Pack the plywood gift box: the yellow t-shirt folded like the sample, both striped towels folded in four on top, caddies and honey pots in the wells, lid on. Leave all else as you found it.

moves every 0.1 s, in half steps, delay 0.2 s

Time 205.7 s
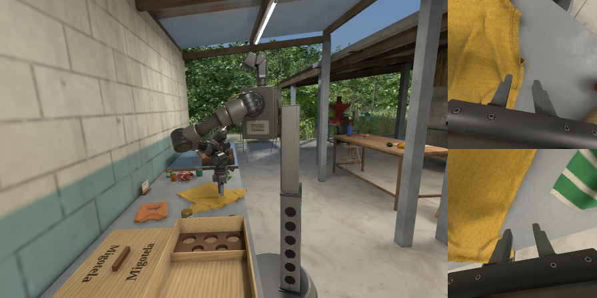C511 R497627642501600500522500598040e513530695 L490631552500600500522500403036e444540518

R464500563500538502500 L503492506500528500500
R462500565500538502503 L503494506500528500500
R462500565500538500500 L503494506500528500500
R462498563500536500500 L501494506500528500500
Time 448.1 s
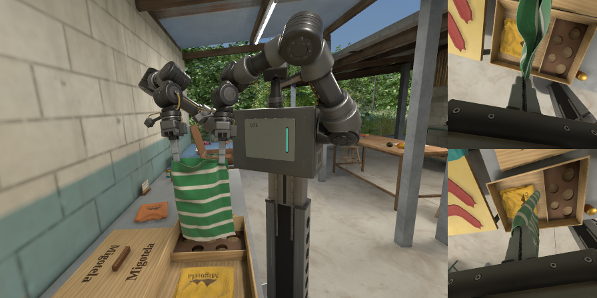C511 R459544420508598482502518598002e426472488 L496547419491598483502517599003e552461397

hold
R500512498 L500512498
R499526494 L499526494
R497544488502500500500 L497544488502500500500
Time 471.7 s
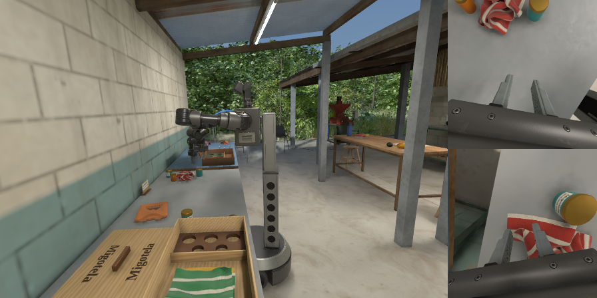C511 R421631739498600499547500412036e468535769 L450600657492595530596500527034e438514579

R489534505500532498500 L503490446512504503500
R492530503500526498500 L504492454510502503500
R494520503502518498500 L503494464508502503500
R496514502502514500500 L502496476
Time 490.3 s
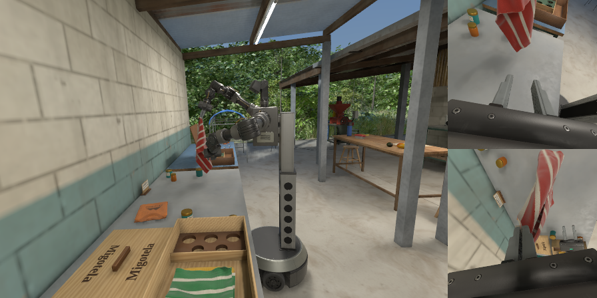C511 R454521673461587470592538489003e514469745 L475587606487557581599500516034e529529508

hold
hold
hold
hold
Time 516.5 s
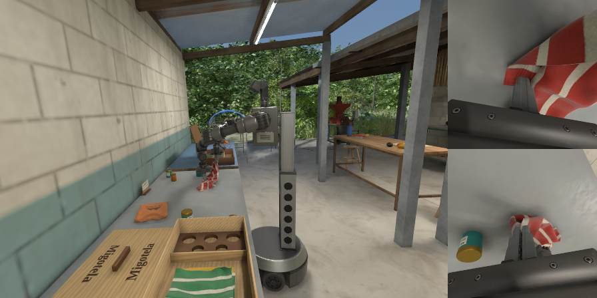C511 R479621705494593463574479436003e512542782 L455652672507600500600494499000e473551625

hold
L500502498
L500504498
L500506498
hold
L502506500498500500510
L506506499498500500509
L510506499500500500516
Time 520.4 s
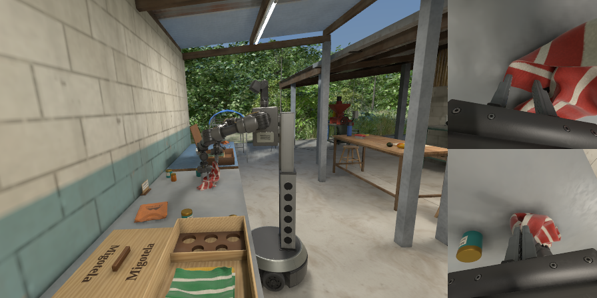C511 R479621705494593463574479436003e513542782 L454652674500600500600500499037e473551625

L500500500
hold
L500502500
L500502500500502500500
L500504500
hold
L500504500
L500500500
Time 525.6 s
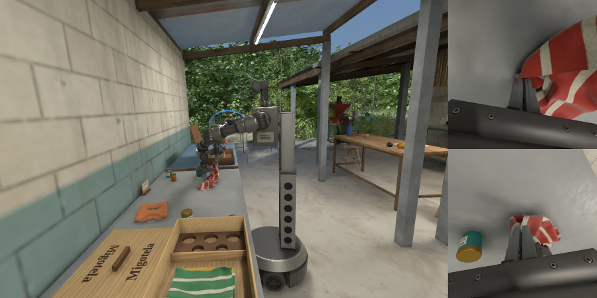C511 R479621705494593463574479436003e512542782 L454652674500600500600500498002e473552625

R500472500508490505500 L507434493508500501500
R500466502509486507500 L509424489508500503500
R500464502509484507500 L511424485506502505500
R500464502509484507500 L509426485504504504500
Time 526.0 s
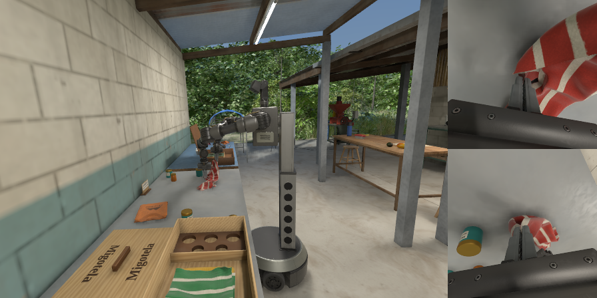C511 R479616705494594466578484440003e511537781 L455641673498600505600502498002e469545616

R500464504509484509500 L509428485504504504500
R500464504511484509500 L510428483504504504500e490450461
R498462502511484509500 L512428481503502506500e492450461
R494460499511482509500 L512430477503502506500e494446459
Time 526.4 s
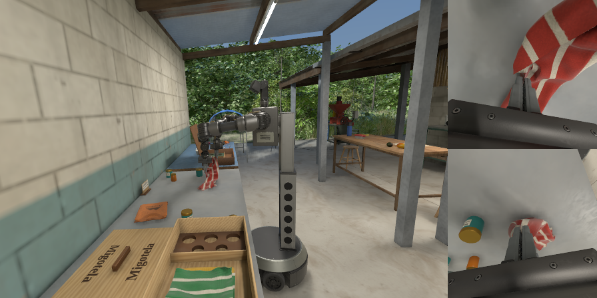C511 R479609706492596472585492448003e509531779 L457627670495600508600505496002e466536608

R490460497509480507500 L513434471504502504500e494442459
R486458497509478509500 L513434467504502504500e498430460
R486460497509478509500 L515434465502502504500
R486458495509478509500 L515432465502502504500
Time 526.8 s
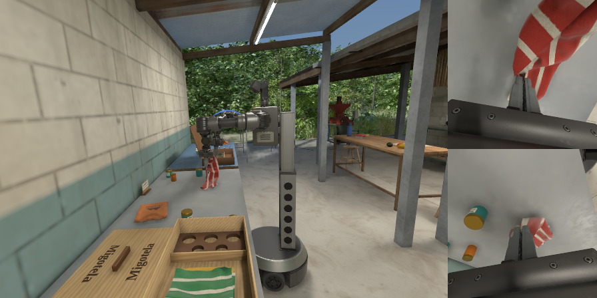C511 R477602705490597477591500459003e507524776 L460614664491599510599509495002e465525600

R486460495509480509500e492448477 L515436465504502504500e508442461
R484458497511478509500e494434475 L515436465504502504500e510432457
R484458497511478509500e496438476 L516436463504500504500e514432461
R486458495509478509500e498452480 L515434465502500504500
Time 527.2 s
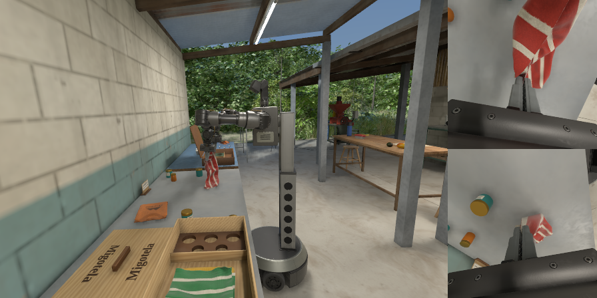C511 R474594705487597482596508473003e506513772 L463601658488598512599513494002e467513592

R486458495509480509500e500458482 L513436465502502504500
R488456495509480509500e502450480 L511436467502502504500
R488452495509482509500e506438478 L509434469504502504500e524442458
R497444492507490509500e512436481 L505430470503504506500e529430465
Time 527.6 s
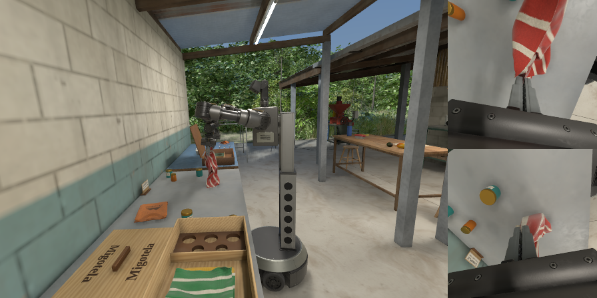C511 R471586704483598486598515487003e505504768 L465588651485598514599516494002e470502584

R503436488503500508500e513444487 L502430474501506508500e531434467
R509430489501506508500e517446490 L498426478501508508500
R509428489501508508500e521436486 L496428480501508508500
R509428489501508508500e528426481 L494426479501508508500
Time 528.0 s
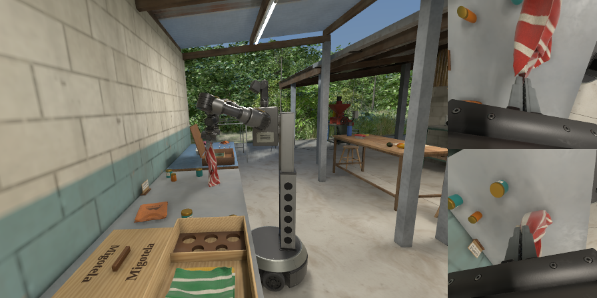C511 R471574702478597488597521490003e508493765 L466574646481597516597521491002e475490577

R511428485501508508500e528430481 L492428477501508510500
R511426485501508508500e528440483 L494428477501508510500e535454469
R511426485501508508500e526448484 L494428479501508508500e543444470
R511428489501508508500e528450485 L494426481501508508500e547446470
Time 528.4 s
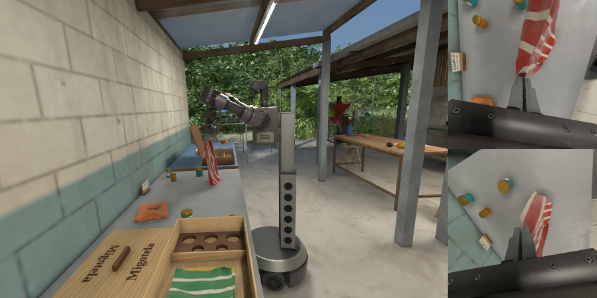C511 R473560699472596491595526485003e513479762 L464560642476595519595527486002e482482569

R511428489501506508500e536440479 L494426481501508508500
R509436489501506508500e540438478 L496436482499506508500
R507446489501506506500e534448479 L496448484499504506500
R505462490501504506500 L495462487500504504500
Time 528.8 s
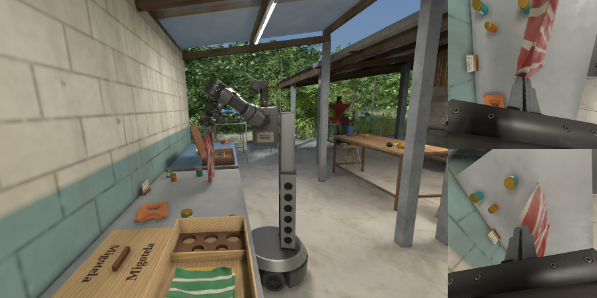C511 R475546697467594493593532481003e520468758 L463547638472594520593532481002e490473563

R502474496500502504500 L495472493
R500488500500502502500 L498486498500502502500
R500494502
hold
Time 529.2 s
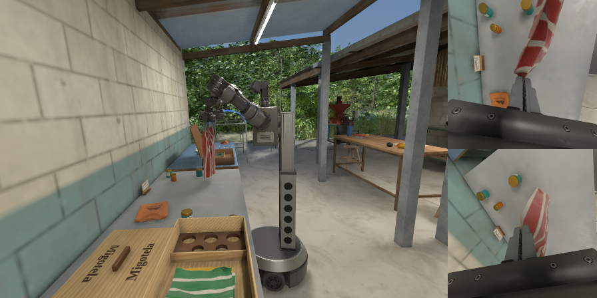C511 R476540696464593494592534479003e523464756 L463541636471593521592534479002e493471561

L500500500
hold
hold
hold
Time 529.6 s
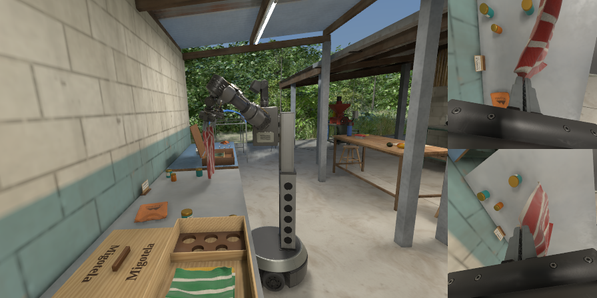C511 R476540696464593494592534479003e523464756 L463541636470593521592534479002e493471561

hold
hold
hold
hold
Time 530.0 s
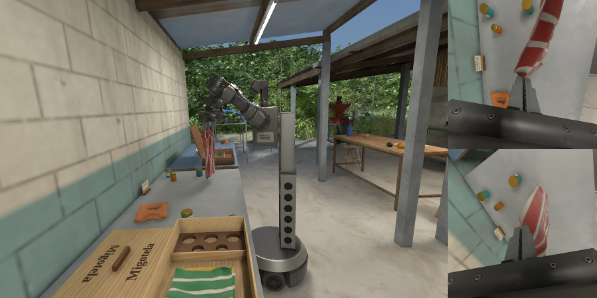C511 R476540696464593494592534479003e523464756 L463541636470593521592534479002e493471561

hold
hold
hold
hold
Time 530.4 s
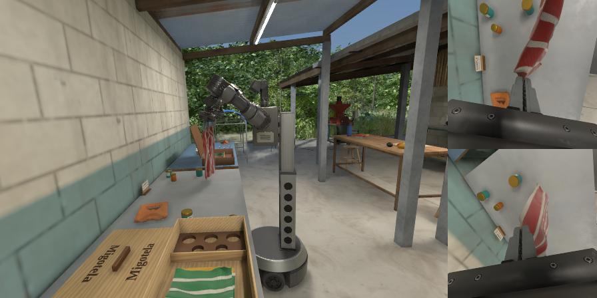C511 R476540696464593494592534479003e523464756 L463541636470593521592534479002e493471561

hold
hold
hold
hold
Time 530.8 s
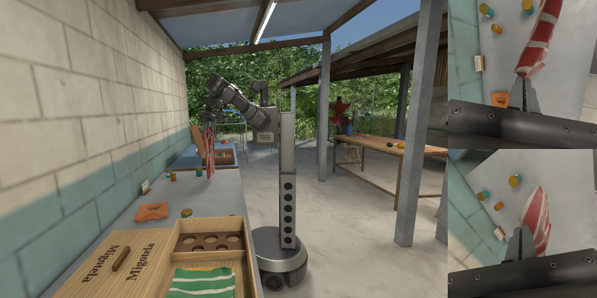C511 R476540696464593494592534479003e523464756 L463541636470593521592534479002e493471561

hold
hold
hold
hold
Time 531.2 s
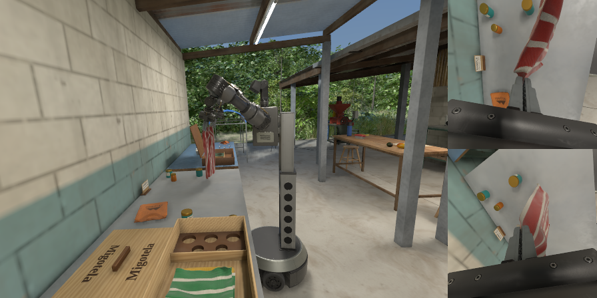C511 R476540696464593494592534479003e523464756 L463541636470593521592534479002e493471561

hold
hold
hold
hold
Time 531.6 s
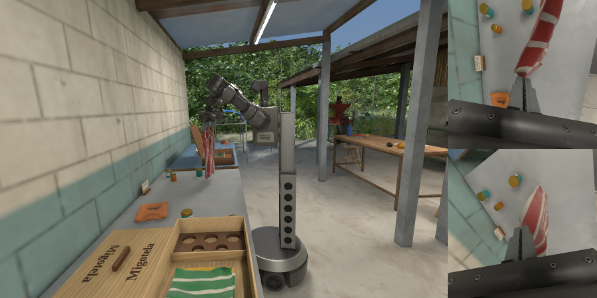C511 R476540696464593494592534479003e523464756 L463541636470593521592534479002e493471561

hold
hold
hold
hold
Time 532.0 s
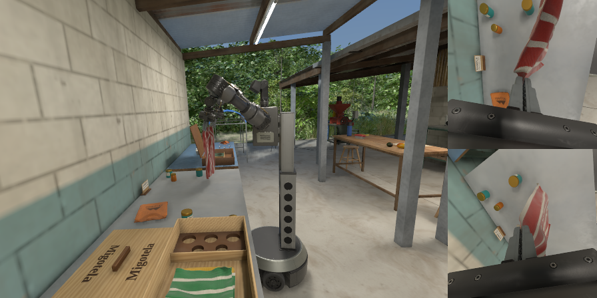C511 R476540696464593494592534479003e523464756 L463541636470593521592534479002e493471561

hold
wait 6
B500500501
B501500508
B502500520
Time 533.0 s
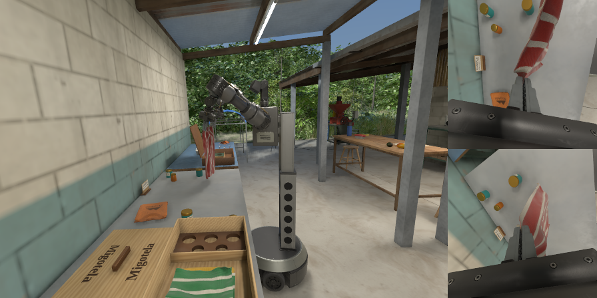C511 R476540696464593494592534479003e523464756 L463541636470593521592534479002e493471561

R498500498 L500500498 B503500534
B504500547
R499500494 L501500492 B505500557
R501500494 L501500494 B506500566
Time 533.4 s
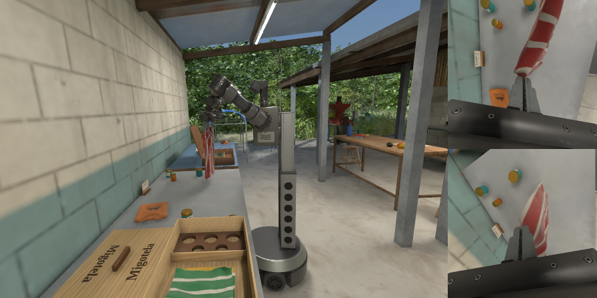C511 R473540689464593491593534485003e513464750 L464541628469593518593534486002e500471553

B506500572
R502498498500498500500 B507501577
B507501579
B507501577
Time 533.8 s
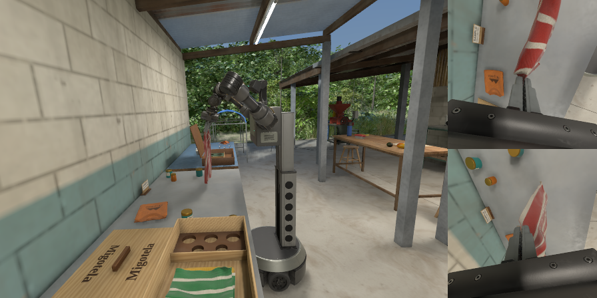C511 R467540664467593485594534504003e493464732 L469541603466593512594534504002e521471537

L500500498 B506501573
B506500567
B506500560
B505500549
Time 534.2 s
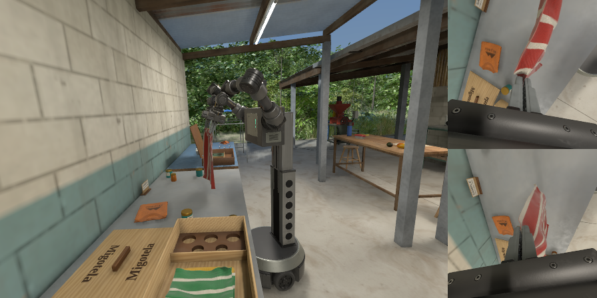C511 R466540637471593478591534525003e477464710 L482541578464593505591534524002e546471525

R498500504 L500498504 B503500538
B502500525
R499500506 L500498504 B501500511
L497500506
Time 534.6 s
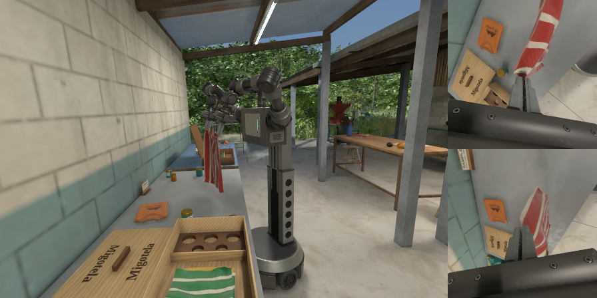C511 R468540621474593474587534536003e471464698 L491541565464593500587534536002e559471521

hold
hold
hold
hold
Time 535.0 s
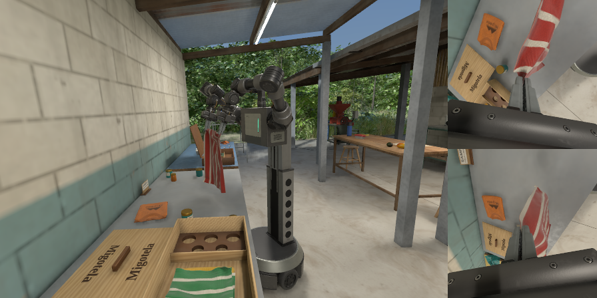C511 R468540620475593474586534538003e470464696 L492541564464593499586534537002e561471521

hold
hold
R494502503500502500500 L488500501500502500500
R485504505500506500500 L474502500500506500500
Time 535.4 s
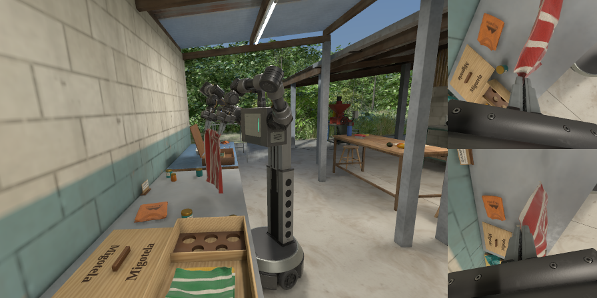C511 R468540620475593474586534538003e470464696 L492541564464593499586534537002e561471521

R475506508500510502500 L456506496500510502500
R469506509500512502500 L446508495500512502500
R465508509500512502500 L440508494500512502500
R465508509500514502500 L438506496500512502500
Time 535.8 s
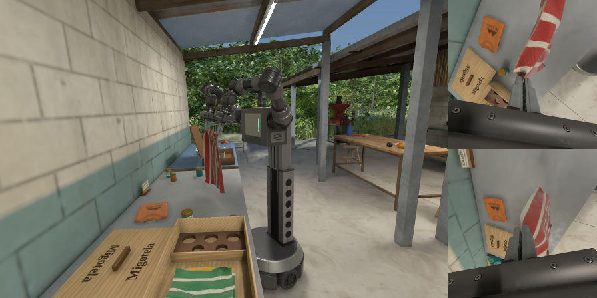C511 R465541621473593475588535534003e469465696 L487541563463593501588534533002e556473522

R465508511500514502500 L438506496500512502500
R467508511500514502500e502496504 L438508496500514502500
R467508511500514502500e510488505 L438508496500514502500
R467508509500514502500e508490503 L438508496500514504500
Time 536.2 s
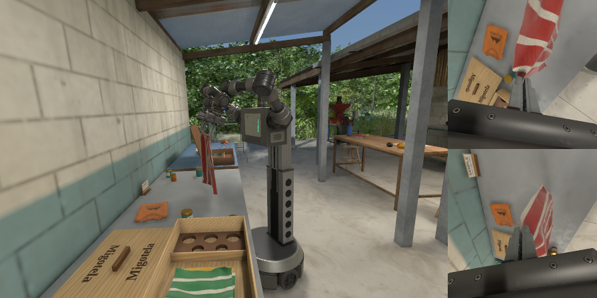C511 R458542622470593477590535526003e468466697 L475543562463593504590535526002e549476524

R467508509500514502500e500500502 L440506496500512504500
R467508509500512502500 L440506496500512504500
R465508511500514502500 L438506496500514502500
R465506511498514502500 L440506496500514502500e466506525
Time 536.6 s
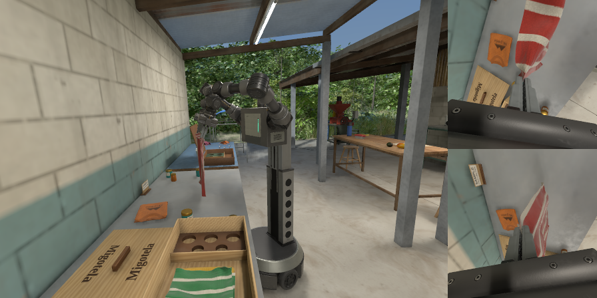C511 R452544624467592480591536518003e469465697 L464544562462592507591536518002e544478526

R469506509498512502500 L446506497500512502500
R477506508500510502500 L456504496498510502500
R483504506 L468504497
R490502503500506500500 L478502498500504502500
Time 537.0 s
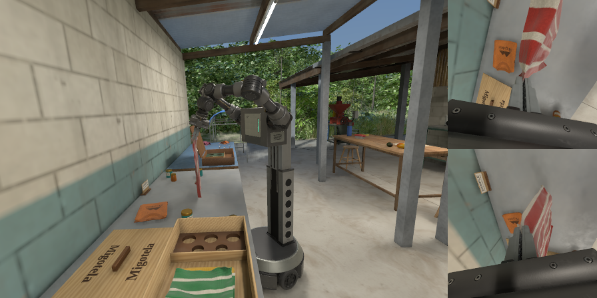C511 R445546626465592482592537510003e467467697 L452546561462592511592537510002e536480532

R494502501
hold
hold
hold
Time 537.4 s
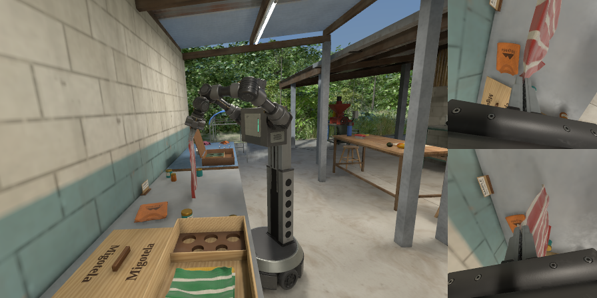C511 R443546627464592484593537506003e467468697 L448546560462592511592538507002e534480533

hold
hold
hold
L502498500500502500500
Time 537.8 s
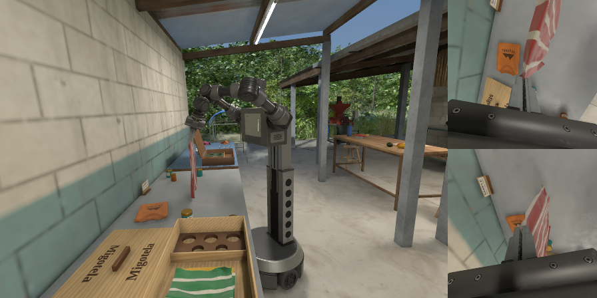C511 R443546627464592484593537506003e467468697 L448546560462592511592538507002e534480533

hold
hold
L500500500
hold
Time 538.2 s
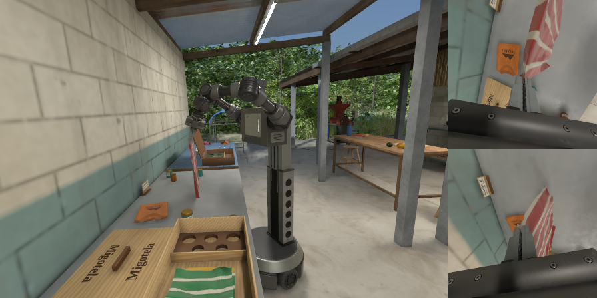C511 R443546627464592483593537506003e467468697 L448546560462592512592538507002e534480533

hold
hold
hold
hold
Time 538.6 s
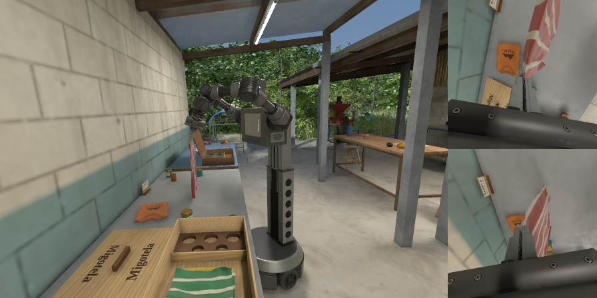C511 R443546627464592483593537506003e467468697 L448546560462592512592538507002e534480533

hold
hold
hold
hold
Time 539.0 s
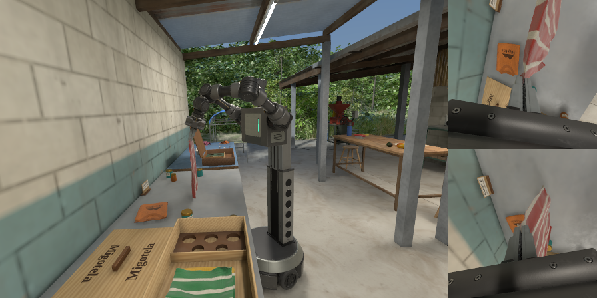C511 R443546627464592483593537506003e467468697 L448546560462592512592538507002e534480533

hold
hold
hold
hold
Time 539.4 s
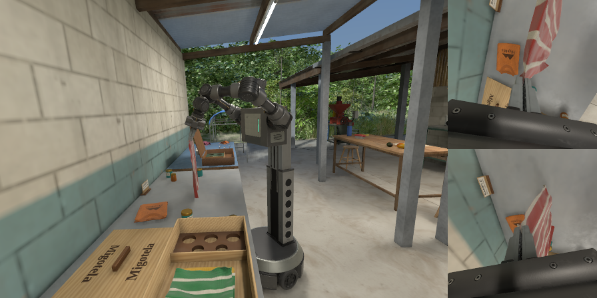C511 R443546627464592483593537506003e467468697 L448546560462592512592538507002e534480533

hold
hold
hold
hold
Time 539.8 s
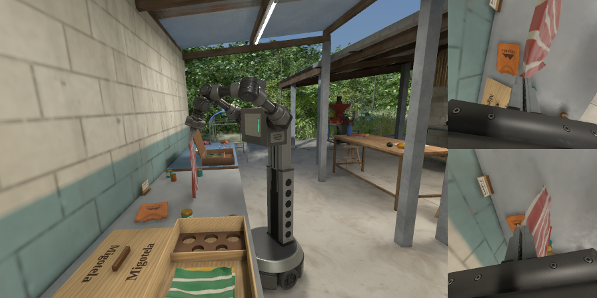C511 R443546627464592483593537506003e467468697 L448546560462592512592538507002e534480533

hold
R502508502 L500510500
R502520502 L500522500
R502536504 L502536498
